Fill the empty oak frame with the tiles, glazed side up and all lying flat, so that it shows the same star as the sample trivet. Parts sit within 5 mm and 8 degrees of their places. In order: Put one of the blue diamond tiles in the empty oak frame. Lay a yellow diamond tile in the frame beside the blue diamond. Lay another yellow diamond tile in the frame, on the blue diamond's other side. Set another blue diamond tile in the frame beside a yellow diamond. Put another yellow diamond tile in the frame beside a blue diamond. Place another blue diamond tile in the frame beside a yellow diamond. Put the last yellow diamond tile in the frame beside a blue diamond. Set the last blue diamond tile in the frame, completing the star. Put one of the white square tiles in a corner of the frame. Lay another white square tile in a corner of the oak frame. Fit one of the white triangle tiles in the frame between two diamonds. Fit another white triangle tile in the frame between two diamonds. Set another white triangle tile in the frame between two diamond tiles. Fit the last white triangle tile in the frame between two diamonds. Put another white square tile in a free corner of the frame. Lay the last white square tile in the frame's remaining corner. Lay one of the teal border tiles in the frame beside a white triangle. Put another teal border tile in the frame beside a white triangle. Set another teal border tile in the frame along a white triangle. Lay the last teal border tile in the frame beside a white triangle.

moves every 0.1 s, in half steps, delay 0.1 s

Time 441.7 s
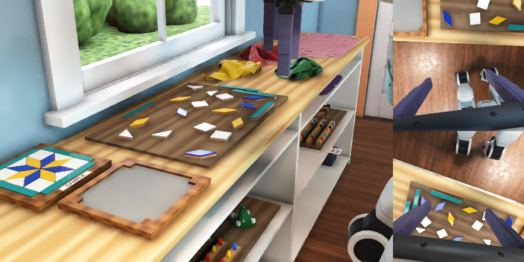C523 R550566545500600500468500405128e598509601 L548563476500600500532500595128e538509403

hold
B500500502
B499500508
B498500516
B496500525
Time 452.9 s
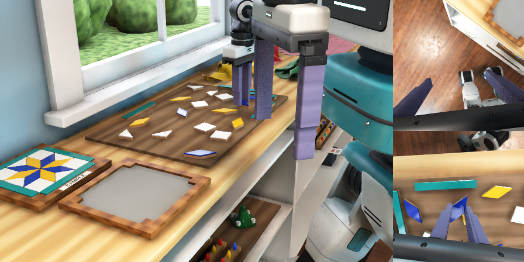C523 R530612558500600501434500425030e599524578 L528563386500600500477500597128e563511321

R444500410498516501500
R446500410500516502500
R446500410500514500500
R446500410498514500500
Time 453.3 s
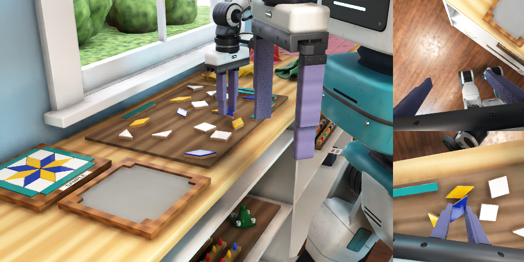C523 R518612539500600501426500432030e576525582 L528563386500600500477500597128e563511321

R444500410498516501500
R444498410500516502500
R446498410500514500500e381492456
R446500410498514501500e387488447
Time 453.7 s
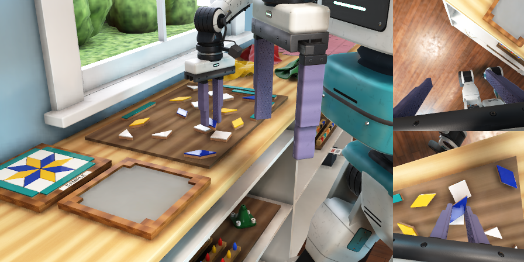C523 R506612519500600501419501441030e548525577 L528563386500600500477500597128e563511321

R444500410498516501500
R444500412500516502500
R444500410500514502500 L498498500
R446500410498514501500
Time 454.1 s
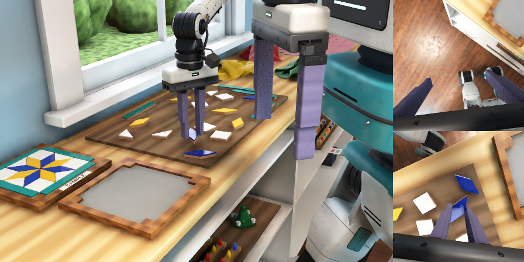C523 R494612499500600501413501451030e525523564 L528563386500600500477500597128e563511321

R446498410498514500500
R446498410500514500500
R446500410500514502500e446500412
R446502412500514502500
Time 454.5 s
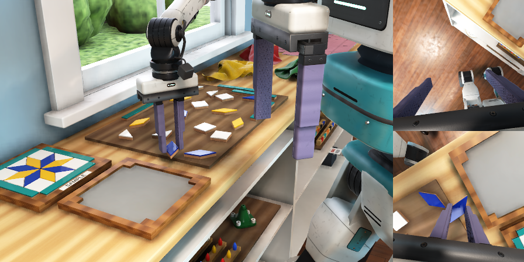C523 R482612479501600501408501461030e509524546 L528563386500600500477500597128e563511321

R450502420500514502500
R458504430498512501500
R467508451498508501500
R479510470500504502500
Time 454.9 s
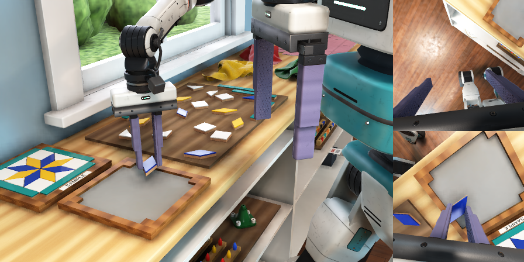C523 R471613461501600500404501471030e501526527 L528563386500600500477500597128e563511321

R491508485500502502500
hold
R500500500
hold
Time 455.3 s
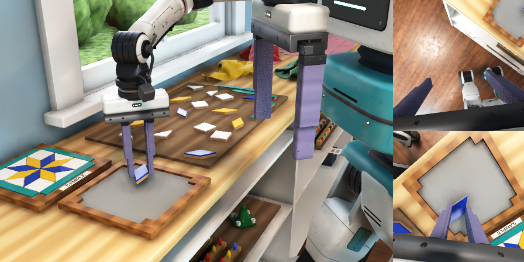C523 R468615457500600500404500473030e499527523 L528563386500600500477500597128e563511321

hold
R500506500
R500512500
R500514500
R500512500
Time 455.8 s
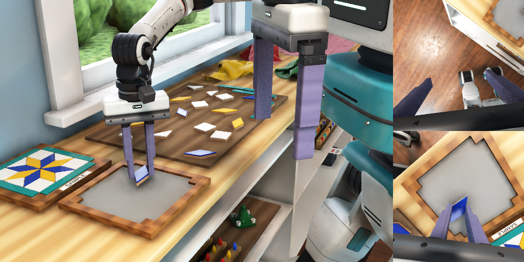C523 R468616457500600500404500473030e499528522 L528563386500600500477500597128e563511321

R500510502
R500508502
hold
hold
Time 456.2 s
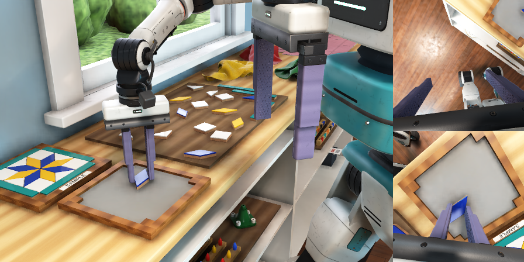C523 R468618457500600500404500473030e499529522 L528563386500600500477500597128e563511321

hold
R500500498500500500510
R500500500500500500506
R500500500
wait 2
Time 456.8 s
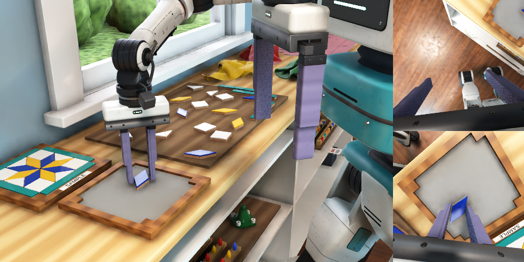C523 R468618457500600500404500473036e499529522 L528563386500600500477500597128e563511321

hold
R500496500
R500486500
R501476511500502500505
R505470530500506500500
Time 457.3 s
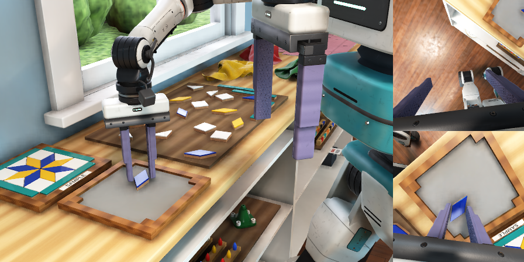C523 R468616457500600500404500473036e499528522 L528563386500600500477500597128e563511321

R505474553500512500500
R508484576500518500500
R510494591500522500500
R512498600500522498500e536486579
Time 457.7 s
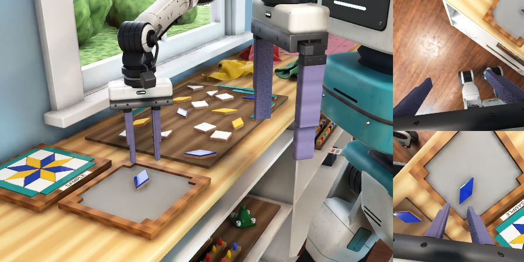C523 R470612471499600500401499483041e503525533 L528563386500600500477500597128e563511321

R514500602500522498500e543490575
R512500602500524500500
R511502604500524500500
R511502604500524498500
